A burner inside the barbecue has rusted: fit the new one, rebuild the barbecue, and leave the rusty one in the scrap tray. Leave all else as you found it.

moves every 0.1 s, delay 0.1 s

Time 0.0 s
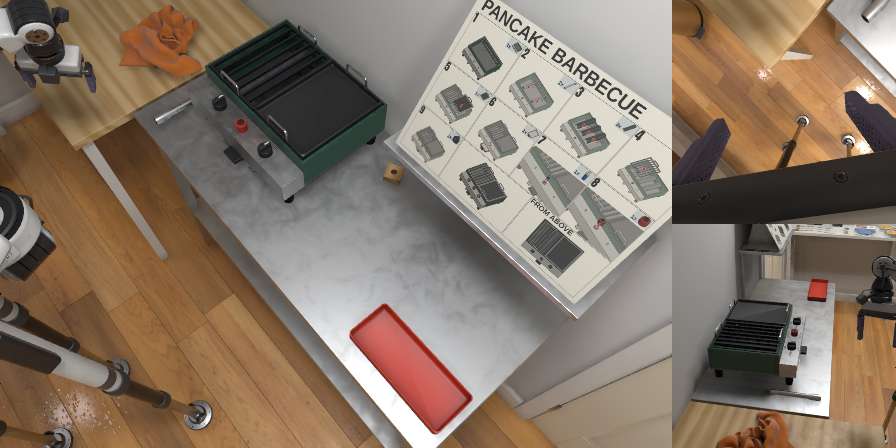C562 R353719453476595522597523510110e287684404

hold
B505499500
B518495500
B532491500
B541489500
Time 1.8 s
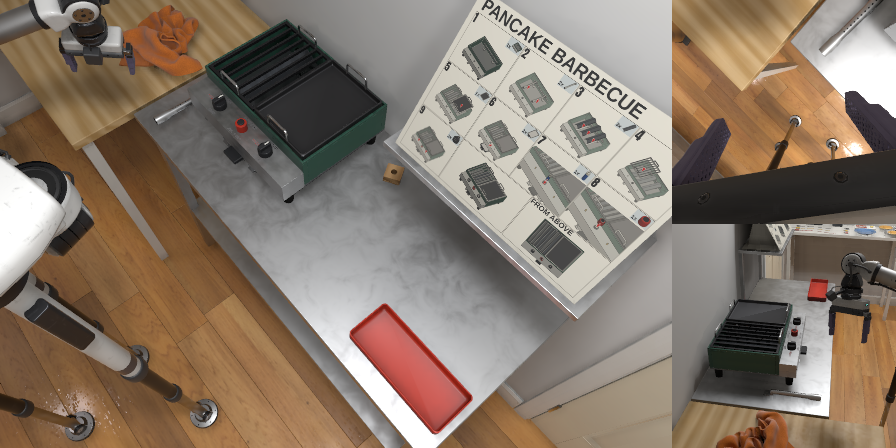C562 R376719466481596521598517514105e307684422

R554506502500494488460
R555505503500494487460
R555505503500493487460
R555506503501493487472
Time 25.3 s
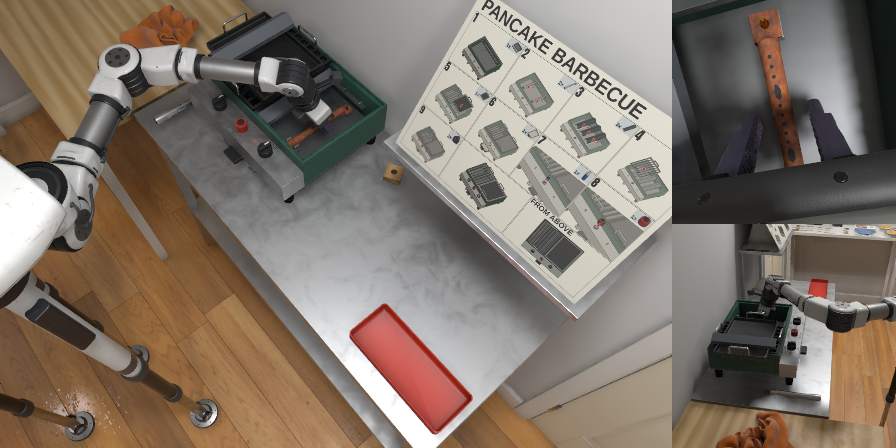C562 R495766465526594523566500425044e389711456

hold
R500500500500500500469
hold
hold
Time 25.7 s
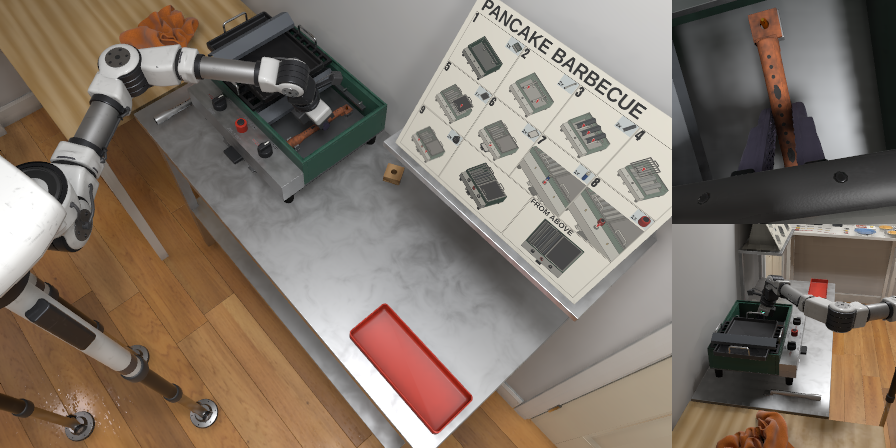C562 R495766465526594523566500425017e389711456

R500495500
R500487500
R500479500
R500474501
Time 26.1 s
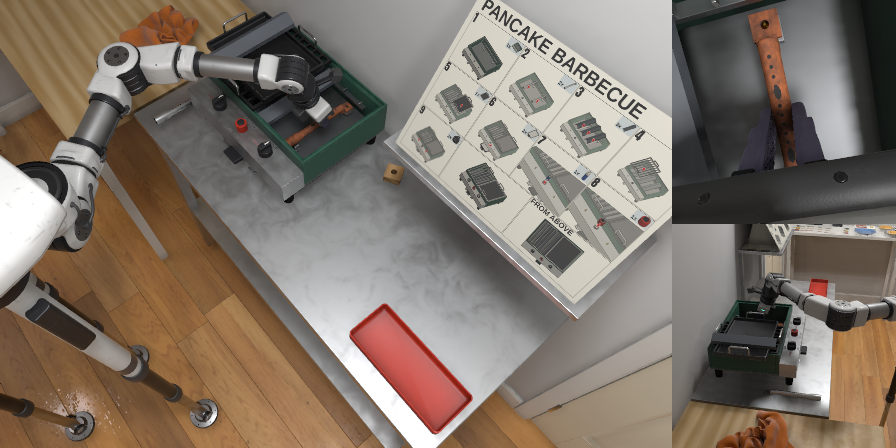C562 R495762465526594523566500425017e389710456

R500474501
R500476500
R500483500
R500492500
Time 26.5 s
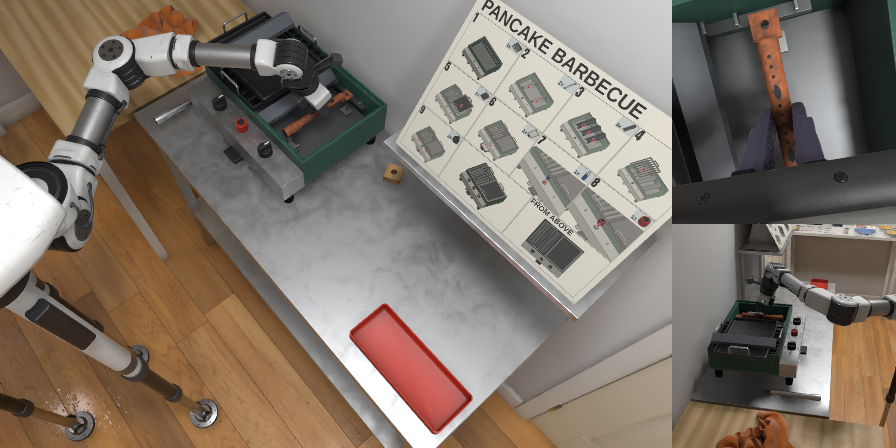C562 R495751465526594523566500425017e389704455

hold
hold
hold
R500498500
R500487500
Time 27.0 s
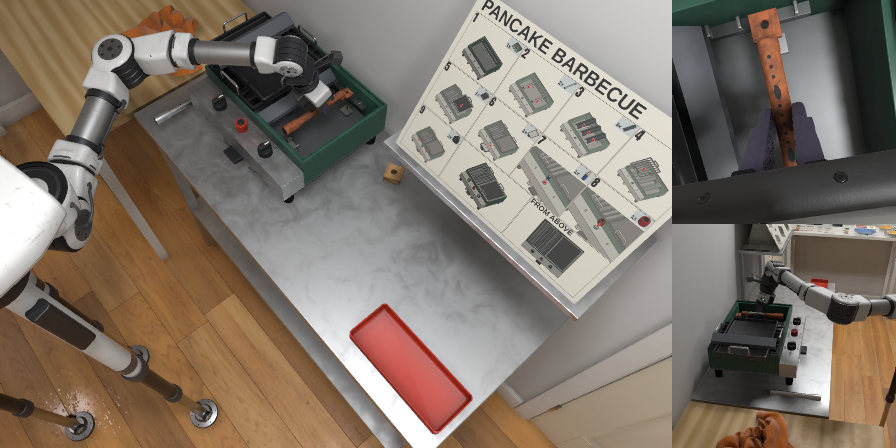C562 R495751466526594523566500425017e389704455

R500475498500501500500
R501473489500503500500
R502478478500506500500
R503485464500510500500
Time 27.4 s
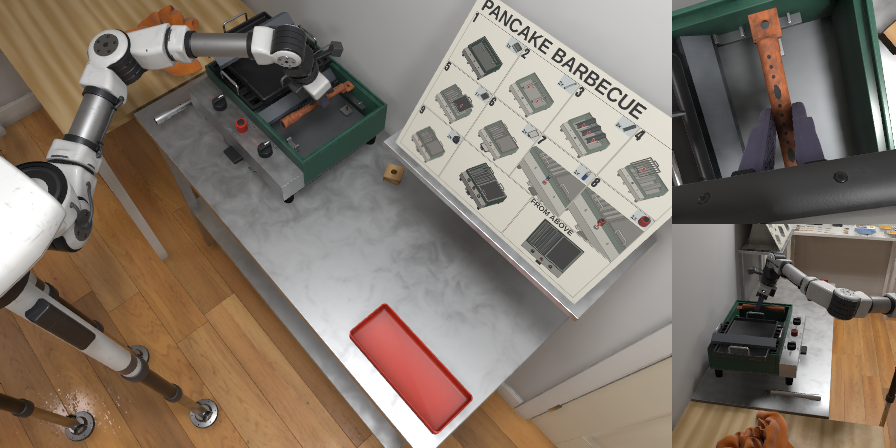C562 R495741461527594522562500422017e390699454

R503491453500514500500
R504494446500516500500
R505496444499516500500
R507500444499515501500
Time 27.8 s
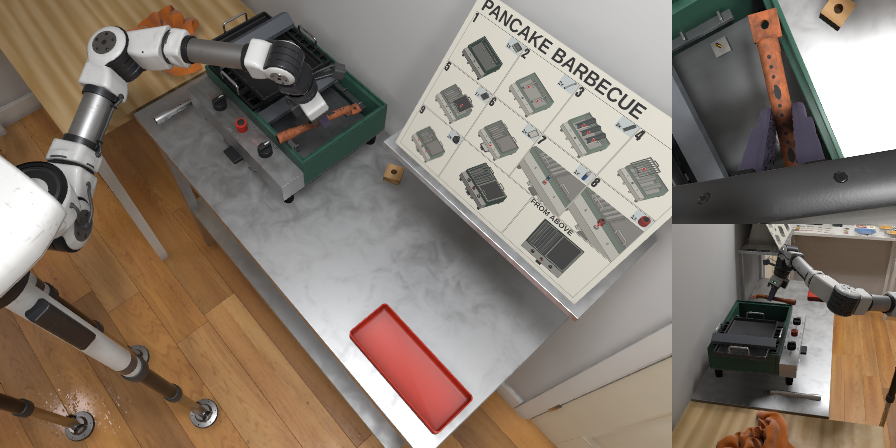C562 R497738438532594515543500410017e392697453

R509503445499515501500
R510506445500516500500
R510508446500516500500
R511510446499515500500
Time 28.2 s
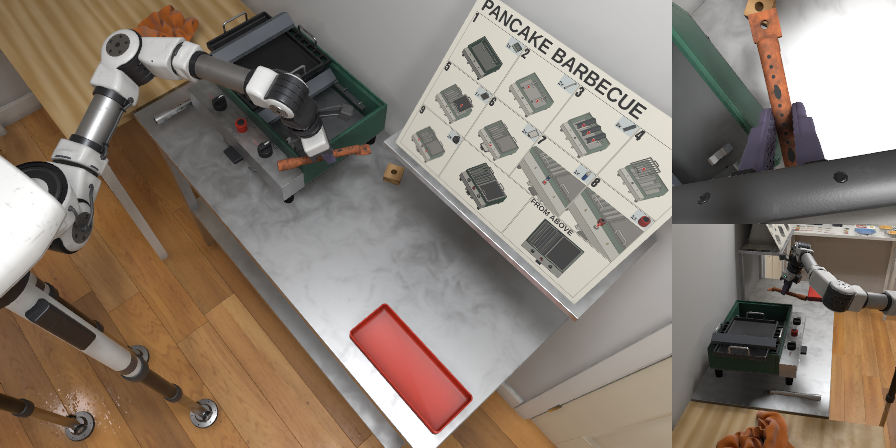C562 R501740415534594508521501402017e401697450

R513511446499514500500
R514513448500514500500
R515514448500515500500
R516515449500514500500
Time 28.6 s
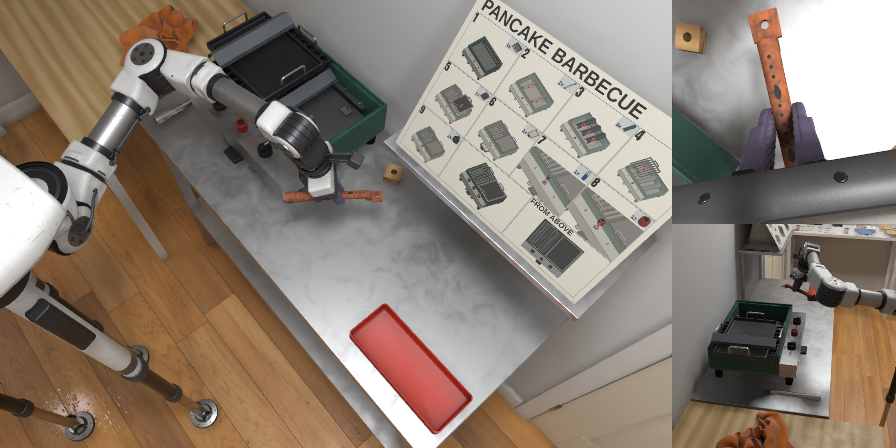C562 R506745394534594501502500400017e410699446

R517515449500514500500
R518516450499514499500
R518516451499513499500
R519517452500513500500
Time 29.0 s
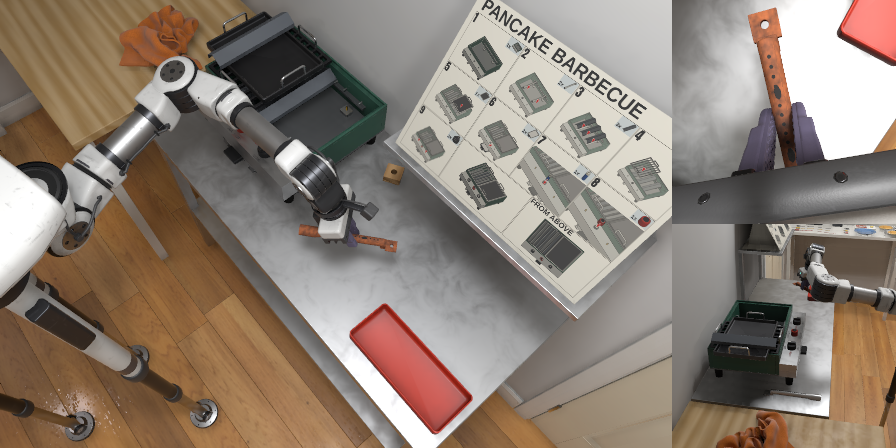C562 R514752372534594493481500402017e425702438

R520516451500513500500
R522516451500513500500
R523516452500513499500
R524515453500513499500
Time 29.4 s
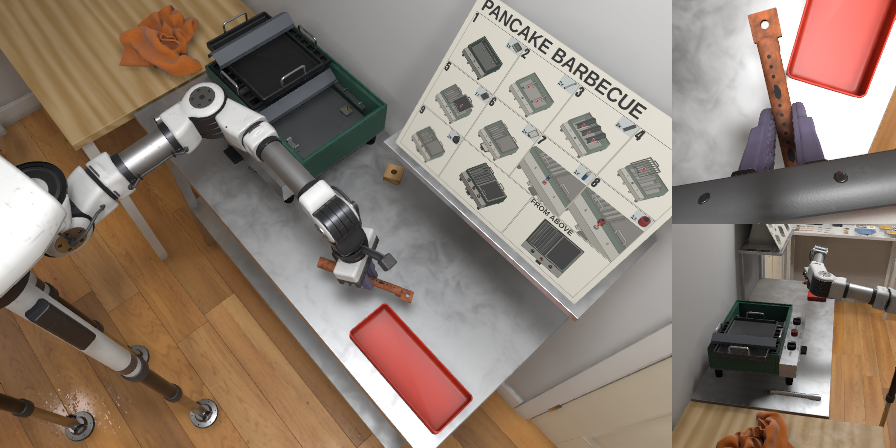C562 R524760348531594486460500409017e442708421

R524514454500513500500
R525513454500512500500
R527512454500512499500
R527511455500512499500
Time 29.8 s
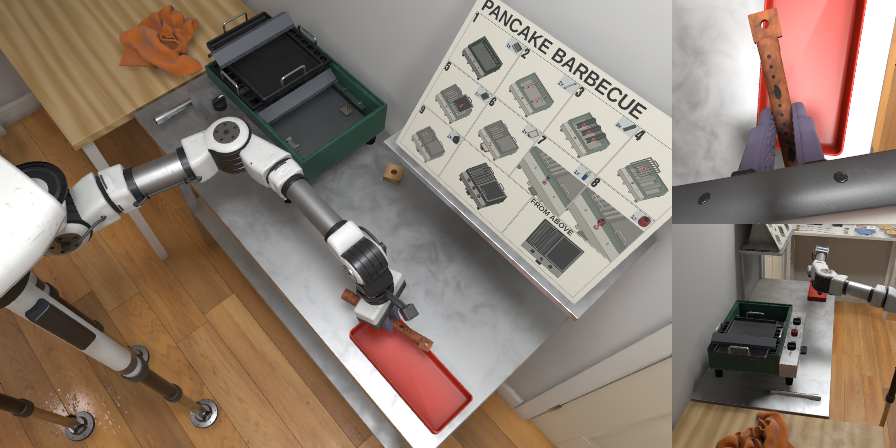C562 R535766327528594480443500418017e453714402

R526511458500511499500
R521514467500508499500
R515517478500506499500
R508521490
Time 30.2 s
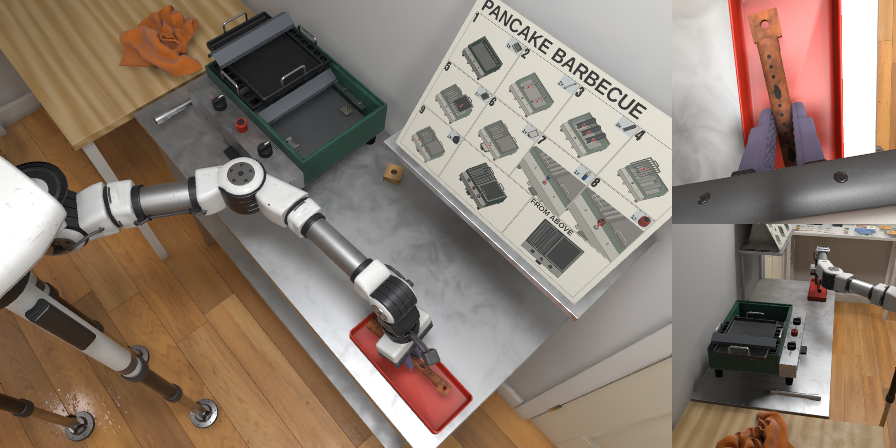C562 R544773312525594477432500427017e459719384

R503523498
R500519501
R499514500
R500507500
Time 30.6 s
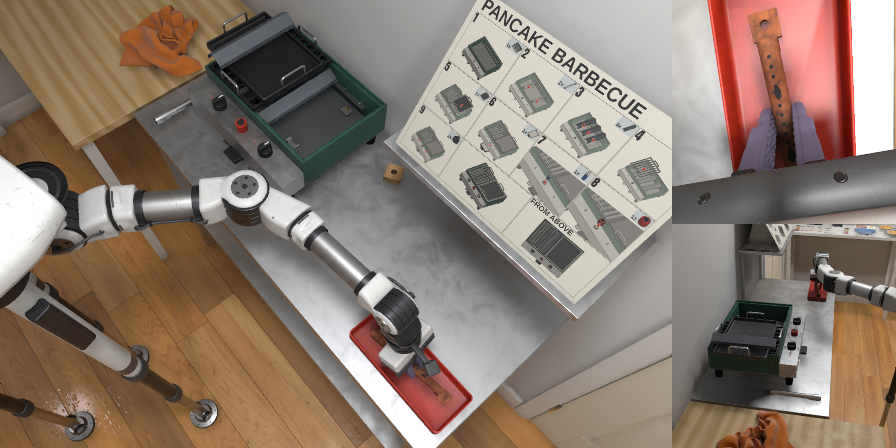C562 R544781312525594477432500427017e459723383

hold
hold
hold
R500501500500500500528
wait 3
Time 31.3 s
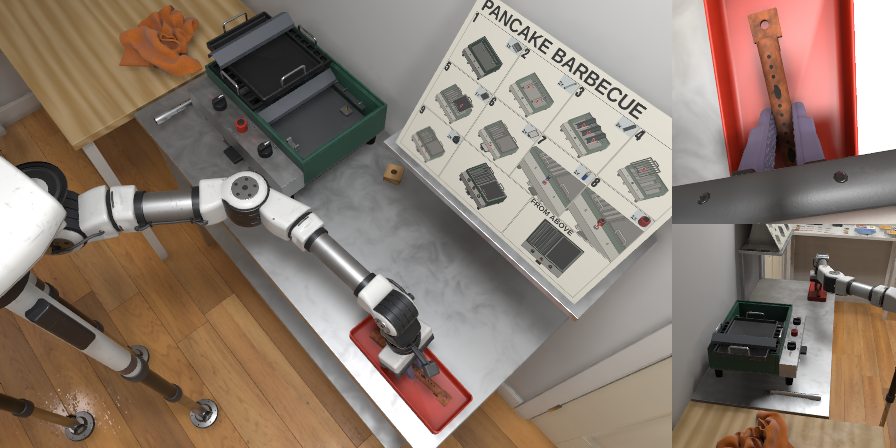C562 R544782312525594477432500427019e459723382

hold
hold
hold
hold
R500493501
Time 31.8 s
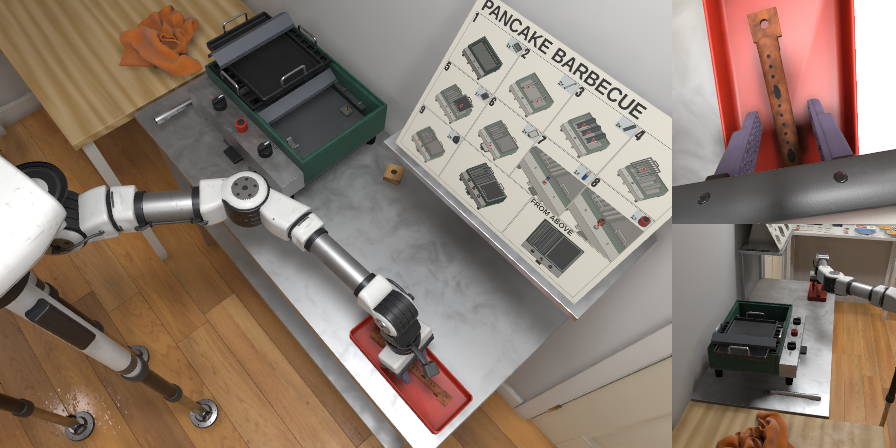C562 R544782312525594477432500427045e459723382

R500481501
R496476504500499500500
R490480511499498500500
R483488521499495500500
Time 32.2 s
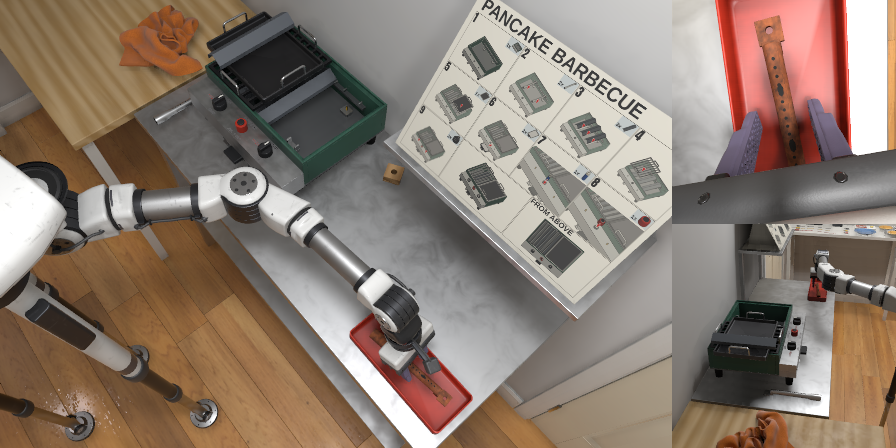C562 R544776313526594477432500426045e459720384

R475493531498493500500e488497545
R468495537498491500500e482498552
R465496541498490501500
R464497542498490501500
